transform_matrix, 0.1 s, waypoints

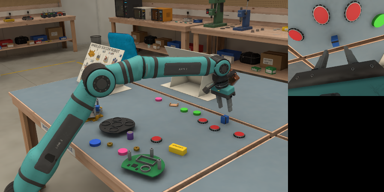R 1005 -233 84, 26 -1 -97, 1 100 0, 50. Base. Camera -100 -1189 670, 52 78 -34, 82 -57 -4
matrix: -0.966 0.009 0.258 1.005 0.008 1.000 -0.005 -0.233 -0.259 -0.003 -0.966 0.084; gripper: 0.050
base: 0.000 0.000 0.000

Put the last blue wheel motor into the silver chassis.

matrix: -0.966 0.009 0.258 1.004 0.010 1.000 0.002 -0.233 -0.258 0.005 -0.966 0.070
base: 0.000 0.001 0.000
